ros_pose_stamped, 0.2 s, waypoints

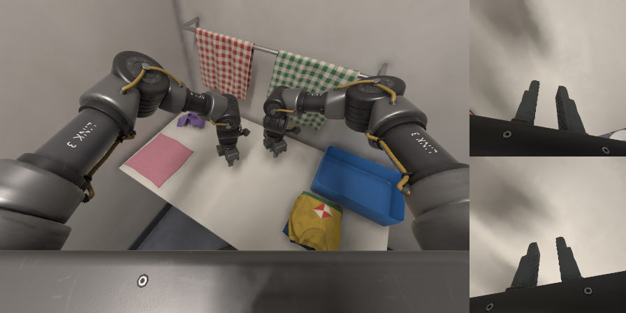R 575 -177 121, 7 -15 -99, -93 -37 0, 24. L 529 24 122, 0 0 -100, -93 -37 0, 24. Base. Head 0 56. Camera 122 -1 759, 56 0 -83, 0 -100 0
right_pose: {position: {x: 0.5750, y: -0.1768, z: 0.1209}, orientation: {x: 0.826, y: -0.557, z: 0.070, w: 0.044}}
right_gripper: {position: 0.0240}
left_pose: {position: {x: 0.5290, y: 0.0241, z: 0.1217}, orientation: {x: -0.829, y: 0.560, z: 0.000, w: 0.001}}
left_gripper: {position: 0.0242}
base: {forward: 0.0000, left: 0.0000, turn_left: 0.000}
head: {pan: 0.001, tilt: 0.977}

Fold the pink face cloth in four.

right_pose: {position: {x: 0.5746, y: -0.1766, z: 0.1210}, orientation: {x: 0.826, y: -0.557, z: 0.070, w: 0.045}}
left_pose: {position: {x: 0.5287, y: 0.0238, z: 0.1221}, orientation: {x: -0.829, y: 0.560, z: 0.000, w: 0.000}}
base: {forward: 0.0000, left: 0.0000, turn_left: 0.095}
head: {pan: -0.009, tilt: 0.977}
